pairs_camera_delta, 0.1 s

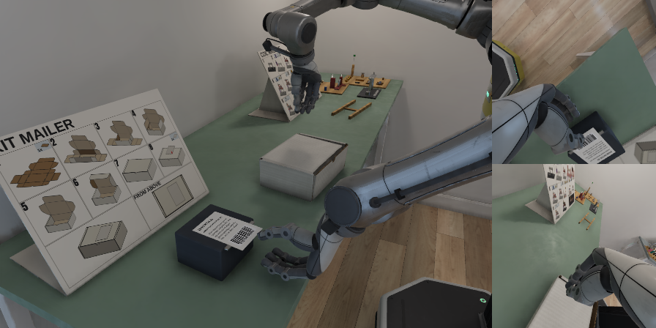R 155 -162 1051, -11 95 29, 56 -18 81, 0, tips 18 46 134, 25 55 135, 6 53 135, -11 55 131. L 39 151 642, -82 3 57, -24 -92 -30, 32, tips 15 -26 134, 25 -75 135, 6 -75 135, -11 -76 132. Base. Camera 1282, 0 -89 -45

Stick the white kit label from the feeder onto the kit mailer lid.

R: position x=+0 y=+0 z=+0 thumb thumb_x=+1 thumb_y=+11 thumb_z=-4 index index_x=-2 index_y=-8 index_z=-3 middle middle_x=+0 middle_y=-2 middle_z=-1 ring ring_x=+0 ring_y=+0 ring_z=+0 | L: position x=-1 y=+0 z=+2 rotation rx=+0.0 ry=-0.1 rz=+0.2 grip=-1 thumb thumb_x=+0 thumb_y=-1 thumb_z=+0 index index_x=+0 index_y=+2 index_z=+0 middle middle_x=+0 middle_y=+2 middle_z=+0 ring ring_x=+0 ring_y=+2 ring_z=+0 | base forward=+0 left=+0 turn_left=+0.0
